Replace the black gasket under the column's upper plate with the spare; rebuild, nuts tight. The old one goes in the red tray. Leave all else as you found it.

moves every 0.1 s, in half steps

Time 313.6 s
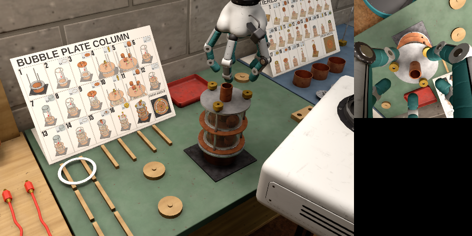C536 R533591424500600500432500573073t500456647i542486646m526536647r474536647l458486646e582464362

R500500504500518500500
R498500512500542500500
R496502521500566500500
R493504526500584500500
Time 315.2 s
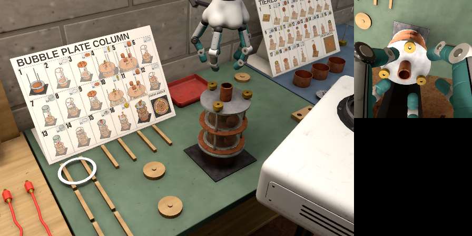C536 R527595445500600500598500478073t500456647i542486646m526536647r474536647l458486646e570467380

R497502519502574501500
R500502513502550501500
R501500507500524500500
R502498501500508500500
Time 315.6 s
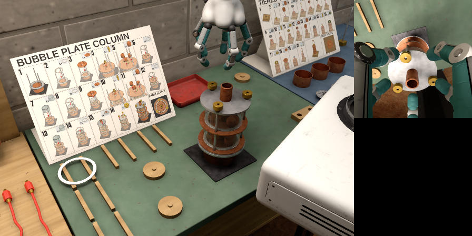C536 R526596449500600500581500442073t500456647i542486646m526536647r474536647l458486646e568468383

R501498498
hold
hold
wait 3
R504498497
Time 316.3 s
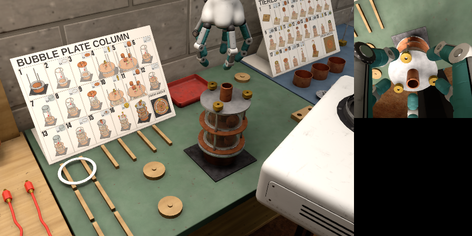C536 R526596448500600500581500441073t500456647i542486646m526536647r474536647l458486646e568468383

hold
hold
hold
R500500500t500504500i497501500m498497500r502497500l503501500
R499502497500502500500t500507500i494502500m496494500r504494500l506502500
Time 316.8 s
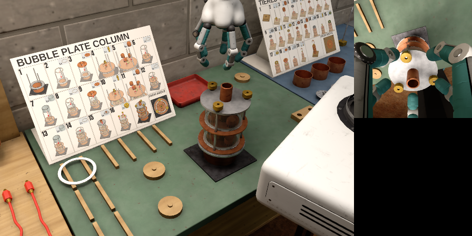C536 R526596448500600500581500441070t500458647i541487646m525535647r475535647l459487646e568468383

R499504497500504500500t500510500i491503500m494492500r506492500l509503500
R497506496500504500500t500511500i490503500m493491500r507491500l510503500
R496508495500504500500t500511500i489504500m493491500r507491500l511504500
R494508495500506500500t500511500i489504500m493490500r507490500l511504500
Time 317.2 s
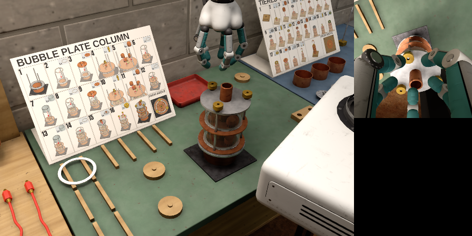C536 R525597447500600500579500439047t500469647i531490646m519526647r481526647l469490646e568468383

R494510495500508500500t500511500i489504500m493490500r507490500l511504500
R494512495500508500500t500511500i489504500m493490500r507490500l511504500
R496514495500508500500t500511500i489504500m493490500r507490500l511504500
R497512496502506501500t500506500i495501500m496495500r504495500l505501500
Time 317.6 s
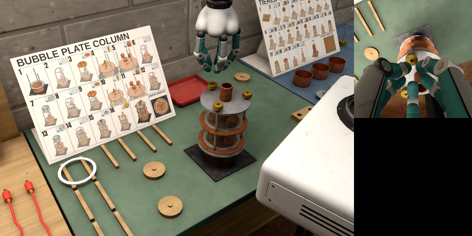C536 R523601446501600500575499434017t500484647i517495647m510514648r490514648l483495647e566469385

R498510499501504503500t500504499i494501499m497496499r503496499l506501499
R501510498499504502500t500503499i496501499m497496498r503496498l504501499
R503508499t500506497i492503496m495493495r505493495l508503496
R503508499t500501500i498501500m499499500r501499500l502501500
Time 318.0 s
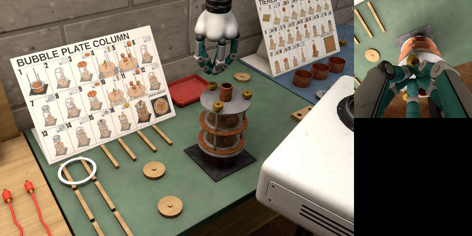C536 R523603446500600500574500432006t500489645i512496645m507509645r493509645l488496645e565469386

R503508499t500501500i498501499m498498499r502498499l502501499
R503508499t500501500i498501499m498498499r502498499l502501499
R502508501t500499500i499500500m499500500r501500500l501500500
R503508499t500499501i500500501m501501501r499501501l500500501
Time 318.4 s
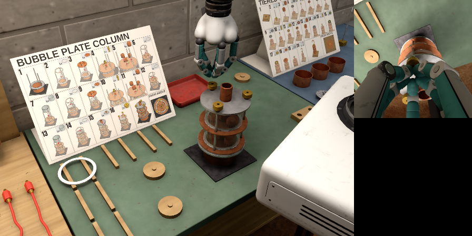C536 R523605446500600500574500432007t500488646i512496646m507509646r493509646l488496646e564470387

R503508499
R503508499
R503506499
R503504499
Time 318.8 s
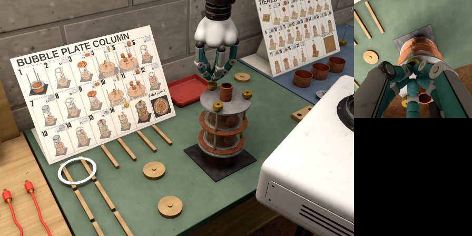C536 R523607446500600500574500432010t500487647i513496647m508510647r492510647l487496647e563471389

hold
hold
hold
R501502498
R501506498
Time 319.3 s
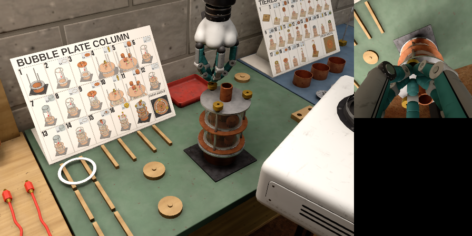C536 R523607446500600500574500432010t500487647i513496647m508510647r492510647l487496647e563471389

R503510499
R503510499
R503510499
R503510499
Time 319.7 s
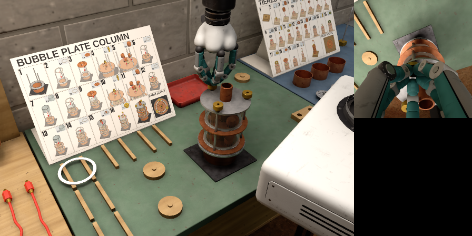C536 R523610446500600500574500432010t500487647i513496647m508510647r492510647l487496647e562472390

R503510499
R503510499
R503498499
hold
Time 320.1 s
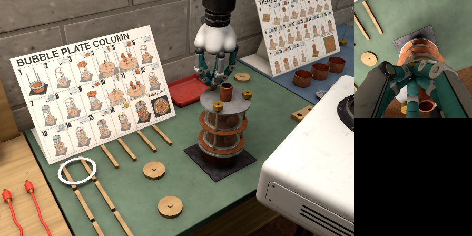C536 R523611446500600500574500432010t500487647i513496647m508510647r492510647l487496647e562472391

hold
hold
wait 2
R503512499
R503522499501494498500
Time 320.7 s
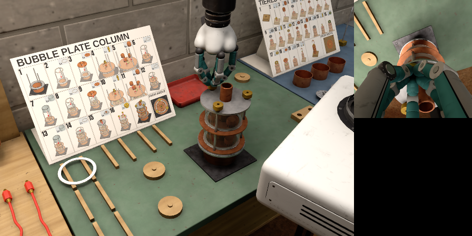C536 R523611446500600500574500433009t500487647i512496646m507510646r492510646l486495647e561472391

R503524499501456498500
R501524498500416500500l502501499
R501522498498398499500r501501501
R501522498498394499500m501501501r502501501
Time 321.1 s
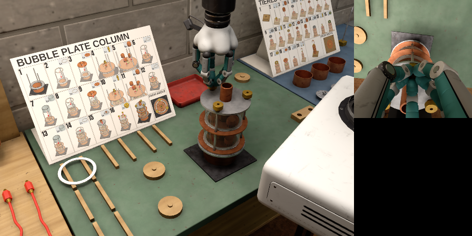C536 R523611446500600501597500477009t500487647i512496646m507510646r491509646l487495647e561472391

R501522498498394499500r502502501
R503522499498394499500l503502499
R503522499497394501500l503502498
R503522499497394501500m502501501
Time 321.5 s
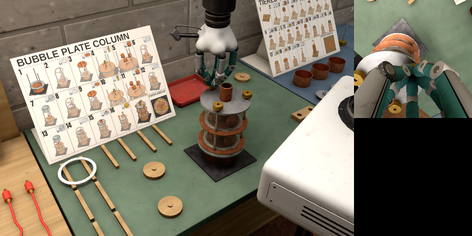C536 R523611446500600501579500561009t500487647i512496646m507510646r491509646l487495647e561472391

R501522498498394499500l503503498
R501522498498394499500r503503501
R501522498498392499500
R503522499498394499500i500500501l504503497
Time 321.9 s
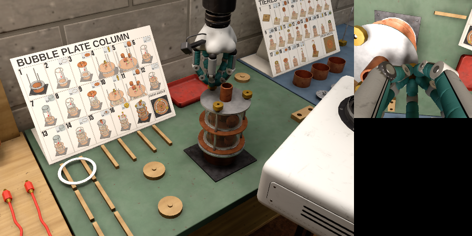C536 R523611446499600501511499599009t500487647i512496646m507510646r492509646l486495647e561472391

R503522499497394496500t500500499
R503522499497394496500l505503497
R503520499498394499500i500500502m503502502r504504502
R503520499498394499500l506504497
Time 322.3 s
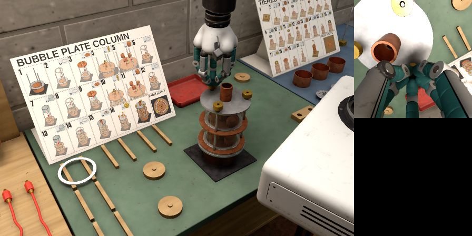C536 R523611446499600501437499578009t500487646i512496646m507510646r492509646l486495647e561472391

R503518499499394497500
R503518499499394497500
R501518498499394497500r503504501l506503497
R501516498499394497500r503505501l501500500
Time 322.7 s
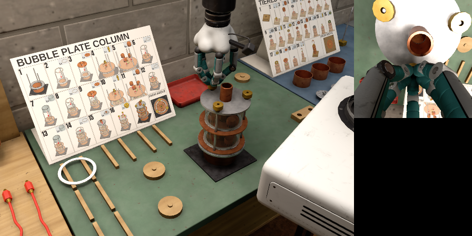C536 R523611446500600501402500520009t500487646i512496647m508510647r493510647l489497646e561472391

R503516499498394499500l499499501
R503514499500394500500
R501514498500394500500
R501514498501392498500
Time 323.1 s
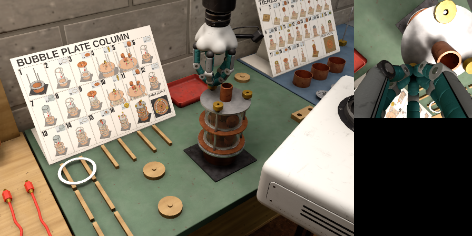C536 R523611446500600500423500436010t500487646i512497647m508511647r493511647l488496647e561472391

R501512498501392498500
R501512498500394500500r502504501
R501512498498394499500i500499500m501500500r501504500
R503512499498394499500m500500499
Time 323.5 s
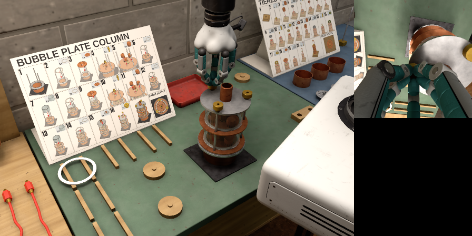C536 R523611447500600500482500402010t500487646i512497647m508511647r494511647l488496647e561472391

R503512499500394500500
R504512497500422500500m500499500r500501500
R502512496500464500500i500498500
Rr499500501l499499500
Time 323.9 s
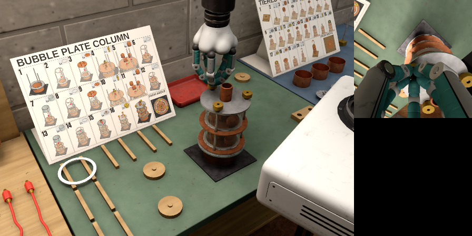C536 R523611446500600501536501407011t500487646i512497647m508511646r494512646l488496646e561472391

Ri500498500r499499500
Rm499500500
R503506499i500498501r499499501
R503496499
R503492499500526500500r499499501
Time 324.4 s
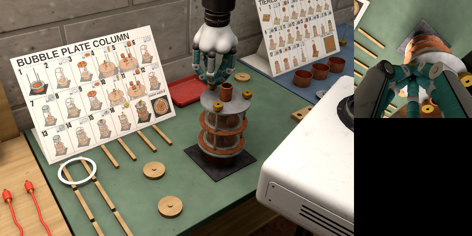C536 R523610446500600501534500406010t500487646i512495647m508510646r492511647l487496646e562472390

R502494501500570500500i501500500
R503498499499596502500i500501499
R503498499499604502500r500500499
R503498499500604500500
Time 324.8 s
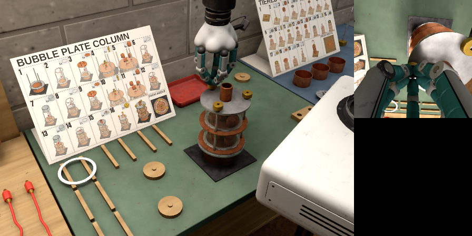C536 R523610446500600500464500407010t500487646i513496646m507511646r492510647l487496646e562472390

R501500498500604500500
R501500498500606500500
R502498501500606500500
R502498501500604500500
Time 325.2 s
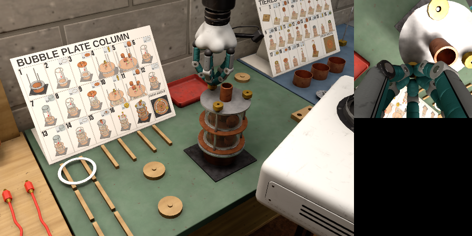C536 R523610446500600500413500452010t500487646i513496646m507511646r492511646l487496646e562472390

R503500499500604500500
R503500499500604500500
R503498499500604500500
R503498499500604500500
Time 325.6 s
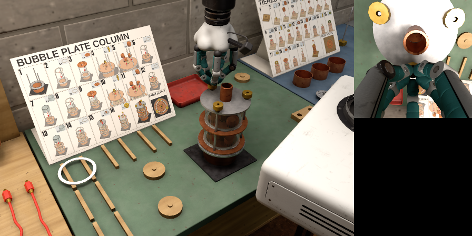C536 R523610446500600500407500537010t500487646i513496646m507511646r492511646l487496646e562472390

R503500499500604500500
R503500499500606500500
R503498499502606501500
R503498499502604501500
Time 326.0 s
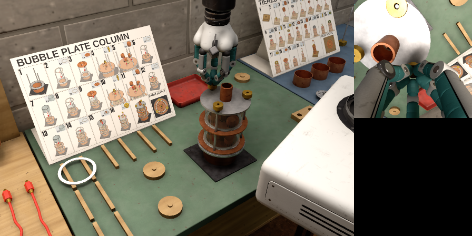C536 R523610446500600501462499592010t500487646i513496646m507511646r492511646l487496646e562471390

R503498499500604500500
R503500499500604500500
R503500499500604500500
R501498498500604500500
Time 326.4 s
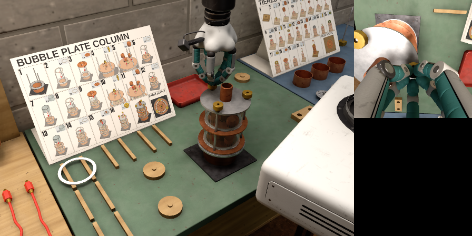C536 R523610446501600500539500592010t500487646i513496646m507511646r492511646l487496646e562472390

R502498501502604501500
R503498499502604501500
R503498499500606500500
R503500499500606500500
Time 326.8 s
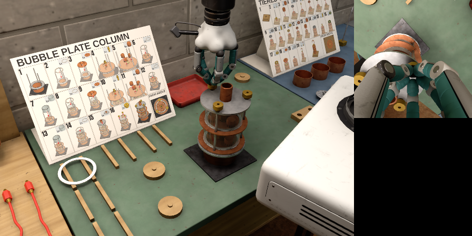C536 R523610446501600500589499546010t500487646i513496646m507511646r492511646l487496646e562472390

R503500499502604501500
R503498499502604501500
R503498499500604500500
R503498499500604500500
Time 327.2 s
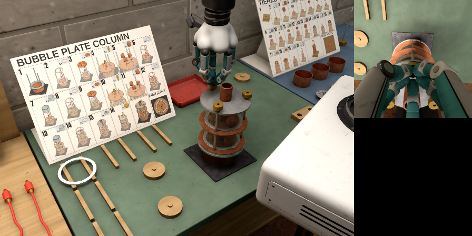C536 R523610446501600500595499469010t500487646i513496646m507511646r492511646l487496646e562472390

R503502499502592501500
R501510498502552501500
R501514498500502500500
R503510499500450500500
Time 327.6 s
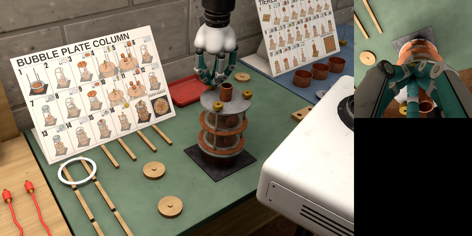C536 R523611446500600501579500439010t500487646i513496646m507511646r492510646l488495646e561472391

R503508499500412500500l500500501
R503508499498396499500m501500501r501500501l500501501
R503508499498392499500i499500501
R502510501500392500500
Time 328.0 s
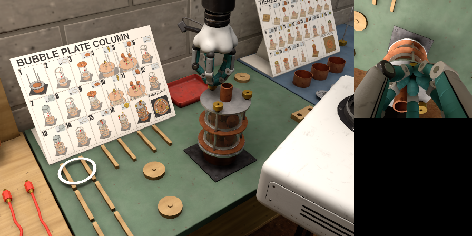C536 R523611446500600501599500510010t500487646i512496647m507511647r492510647l488496646e561472391

R502510501500392500500
R503510499498392499500i500499500
R503510499498392499500
R503510499498394499500r501501500
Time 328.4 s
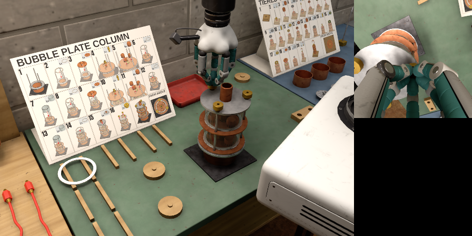C536 R523611446501600501570499572010t500487646i512496647m507510647r492510647l488496647e561472391

R503510499500394500500m501500500
R501510498499392502500
R501510498498392499500l499502500
R500510500498394499500
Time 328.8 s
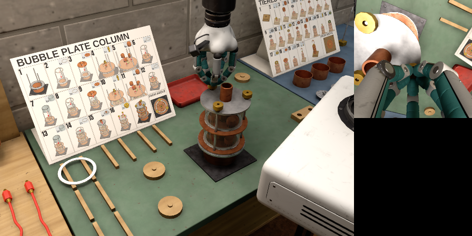C536 R523611446500600501488499599010t500487646i512496646m507511646r492510647l488496646e561472391

R501510498498392499500i500499501l499502501
R503510499498392499500
R503510499498394499500
R501510498500394500500m501500501
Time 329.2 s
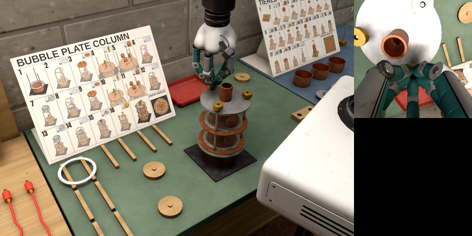C536 R523610446500600501421500562010t500487646i512496647m507511646r492510647l488496647e561472391

R501510498500392500500
R501510498498392499500
R501510498498392499500m502500500l498502500
R503510499498392499500i501498500
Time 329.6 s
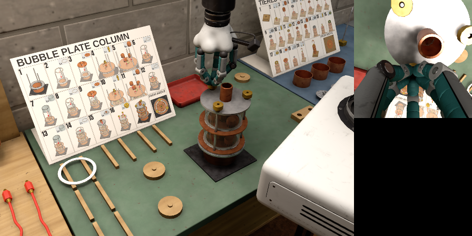C536 R523610446500600501400500496010t500487646i512496647m507510647r492511647l488496647e561472391

R503510499500394500500
R503510499500394500500m501500500
R504510497498392499500i501499501
R504510497498392499500m500500501
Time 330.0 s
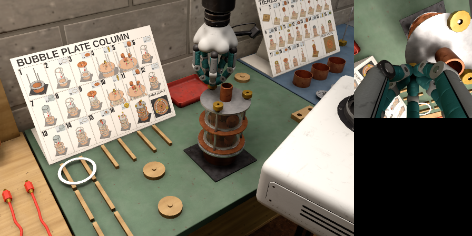C536 R522610446500600500440500420010t500487646i512496646m508510646r493510646l488496646e561472391

R503510499500394500500l498501501
R503510499500394500500r500500501
R503510499500392500500
R503510499500394500500
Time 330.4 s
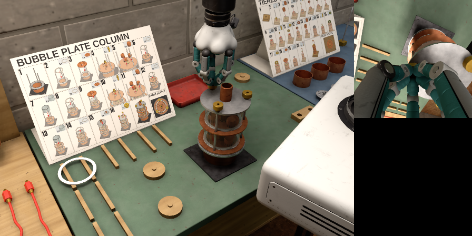C536 R523610446500600500515500401009t500487646i512496646m507510646r493510647l488496646e561472391

R503510499501428498500l499500500
R503510499501470498500i501499501m500501500r500501500l500500501
hold
Rl500500501
hold
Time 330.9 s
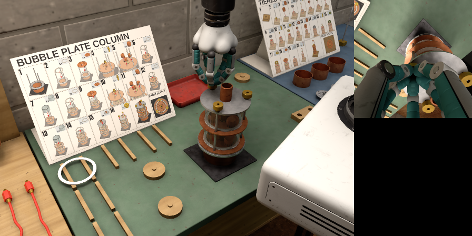C536 R522610446500600501536501407010t500487646i512496647m508510646r493510646l488497646e561472391

R504502500l499499500
R504494500498502499500
R503492499500534500500
R502494501502576501500
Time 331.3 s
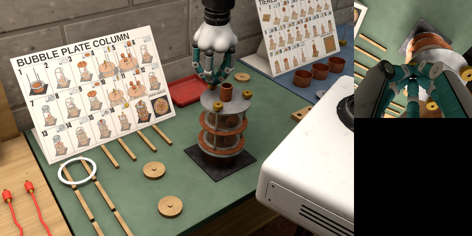C536 R523609446500600501518500402010t500487646i513495647m508511646r493511647l487496646e562472390

R503498499500598500500i499501499
R503500499500604500500
R503500499500606500500
R503498499502604501500l501500500
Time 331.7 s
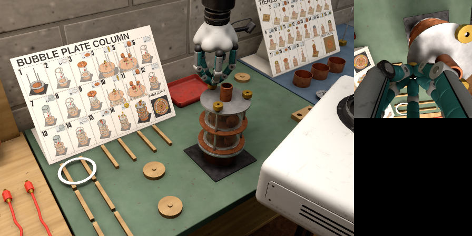C536 R523610446501600500451500413010t500487646i512496647m508511646r492511647l487496646e562472390

R503498499502604501500
R501498498500604500500
R503500499499604502500
R502500501500606500500
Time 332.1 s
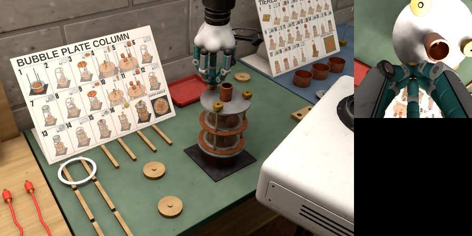C536 R523610446500600500402500483010t500487646i512496647m508511646r493511647l488496647e562471390

R503498499500606500500
R501498498500604500500
R503498499502604501500
R503500499502604501500
